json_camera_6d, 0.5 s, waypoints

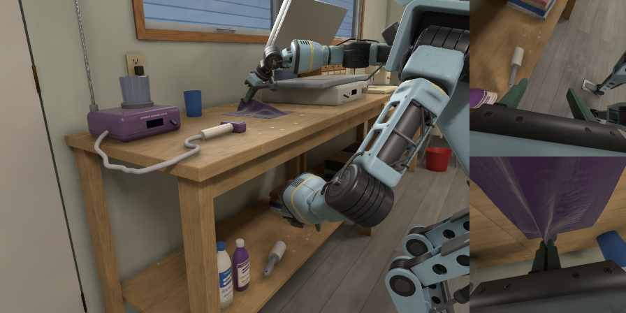R 53 -241 1339, -45 66 61, -63 25 -74, 3. L 237 230 1069, 32 57 76, 89 11 -45, 78. Camera 1064, -4 -96 -28
{"right": {"position": [0.053, -0.241, 1.339], "rotation": [0.634, 0.711, -0.303, -0.630, 0.248, -0.736], "gripper": 0.003}, "left": {"position": [0.237, 0.230, 1.069], "rotation": [0.341, -0.814, 0.470, 0.885, 0.110, -0.452], "gripper": 0.078}}

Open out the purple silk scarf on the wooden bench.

{"right": {"position": [0.132, -0.339, 1.239], "rotation": [0.709, 0.573, -0.410, -0.628, 0.249, -0.737], "gripper": 0.003}, "left": {"position": [0.238, 0.230, 1.069], "rotation": [0.342, -0.814, 0.470, 0.885, 0.111, -0.452], "gripper": 0.078}}
